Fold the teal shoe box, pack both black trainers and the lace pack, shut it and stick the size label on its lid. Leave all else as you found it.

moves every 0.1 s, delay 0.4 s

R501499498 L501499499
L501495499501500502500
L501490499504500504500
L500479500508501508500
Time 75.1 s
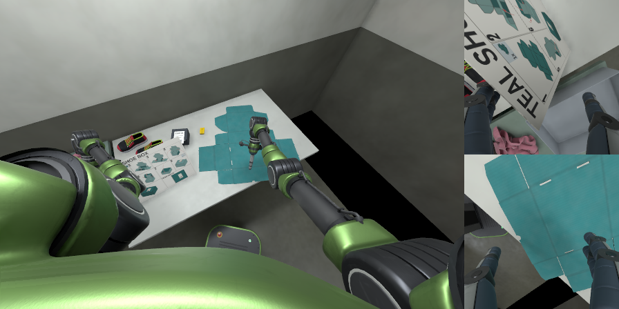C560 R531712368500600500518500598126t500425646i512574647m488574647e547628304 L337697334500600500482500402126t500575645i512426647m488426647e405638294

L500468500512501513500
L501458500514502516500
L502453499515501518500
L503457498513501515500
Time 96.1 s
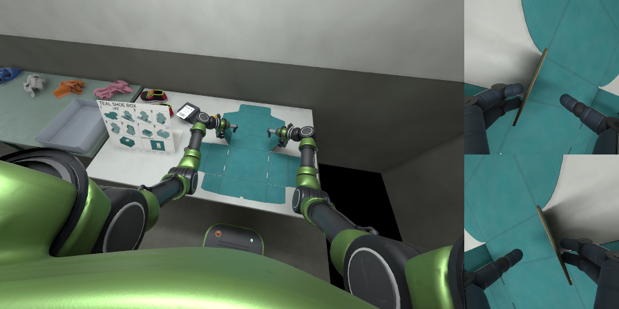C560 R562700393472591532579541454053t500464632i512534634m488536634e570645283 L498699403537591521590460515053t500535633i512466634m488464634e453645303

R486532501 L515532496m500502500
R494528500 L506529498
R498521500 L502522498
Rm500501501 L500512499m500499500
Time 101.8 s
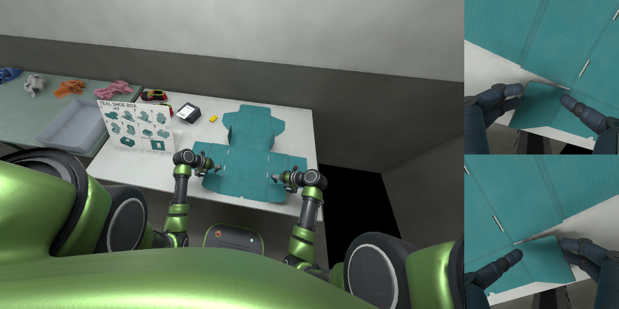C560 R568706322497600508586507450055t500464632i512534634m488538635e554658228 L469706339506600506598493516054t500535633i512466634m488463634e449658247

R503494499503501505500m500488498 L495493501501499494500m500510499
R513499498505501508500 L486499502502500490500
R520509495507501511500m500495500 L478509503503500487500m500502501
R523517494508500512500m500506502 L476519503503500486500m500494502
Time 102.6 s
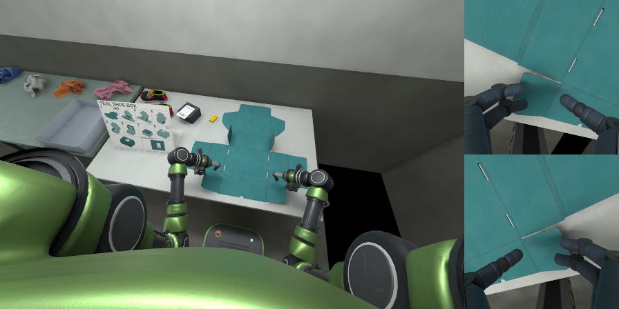C560 R568701321487598514585518450048t500464632i512534634m488525631e553658228 L468701340517598508597482516049t500535633i512466634m488473632e449658247

R493518500 L507517498
R487508501 L513507496501500500500
R481497502501500500500 L518496495501500499500
R478488503501500501500 L521487495501500498500
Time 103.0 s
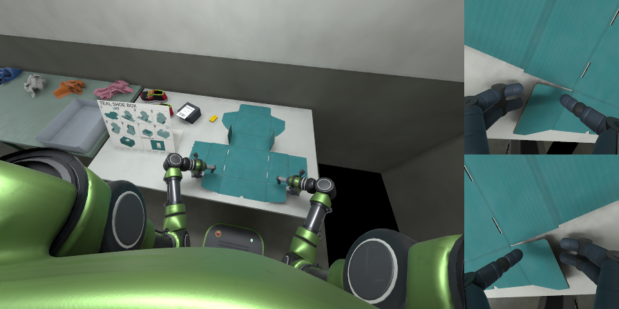C560 R572712321478596518583528451052t500464632i512534634m488534634e553658229 L464712340526596509595472516052t500535633i512466634m488466634e451658248

R477478504502500502500 L523477495501500497500
R476471504503500503500 L525472494502499496500
R472468504506501505500 L528468493503499494500
R467469504508501506500 L532469492505499492500
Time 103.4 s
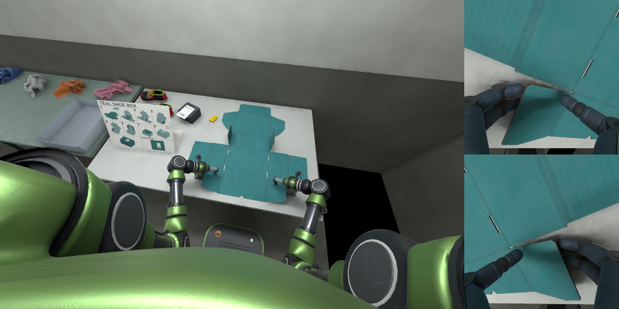C560 R568715321478596519583528452053t500464632i512534634m488534634e552658228 L468714339527596510595472516052t500535633i512466634m488466634e450658246

R461474504509502507500m500499500 L538474491506498490500
R457480505509502507500 L542481490506498490500
R455491506508502507500 L545492490505498491500
R455502507507501505500m500497499 L544502490504499493500m500503500
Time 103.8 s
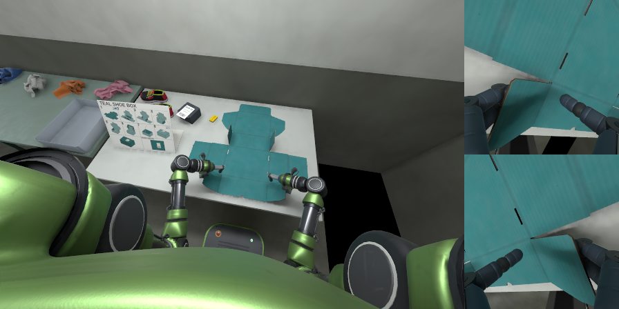C560 R559705323475594523581533452053t500464632i512534634m488535634e552658224 L477705338531594513593467516053t500535633i512466634m488465634e450658242

R461516506 L538516492503499495500
R469525505503501502500m500496499 L530525494
R480531503 L519531496m500503499
R489532501 L510532497
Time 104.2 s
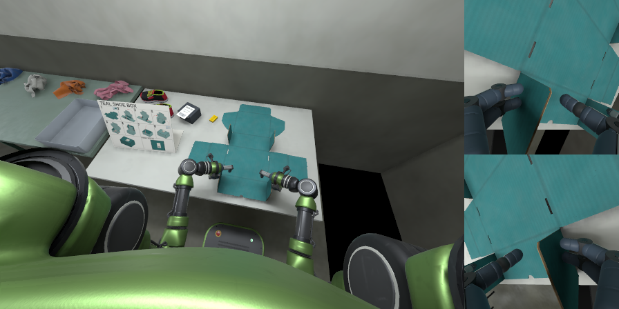C560 R544699326469589532578544455054t500464632i512534634m488536634e551657218 L492699335540589519589457515053t500535633i512466634m488463634e448657236

R496526500 L504526499m500501500
R499518500m500501501 L501518499
R500508500 L500507500m500499501
R502499499m500503501 L498499500m500498501
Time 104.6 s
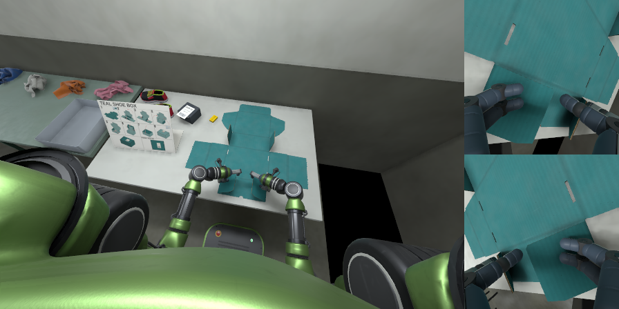C560 R534708328467587535576547455052t500464632i512534634m488532633e554656215 L502707333543588521587454515051t500535633i512466634m488467633e444656235

R505490499m500504502 L495489501m500496502
R509479498m500505503 L491478501
R516467497m500504502 L484466503m500496501
R522461495m500503501 L477461503
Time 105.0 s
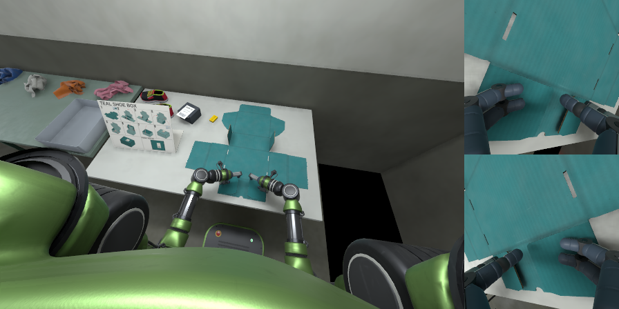C560 R534713328467587536576547455051t500464632i512534634m488530632e555656216 L503713333543588521587453515051t500535633i512466634m488469633e444656236

R531460495499499499500 L468461507m500498500
R539464497m500500499 L462465510500500502500
R548472502497500496500m500499499 L456473519498500505500m500501500
R554481508495500493500 L453481527497500509500
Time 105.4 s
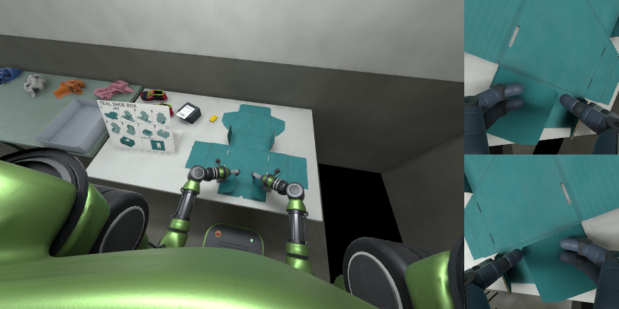C560 R537706327467587536576547455053t500464632i512534634m488535635e554656215 L499705334543587522587453515052t500535633i512466634m488465634e445656235

R558492515493500490500 L451492536496501512500
R560502520491499489500 L451502541497501513500
R560511523491499489500 L452511543497501513500
R560516525492500489500 L453516544497500513500
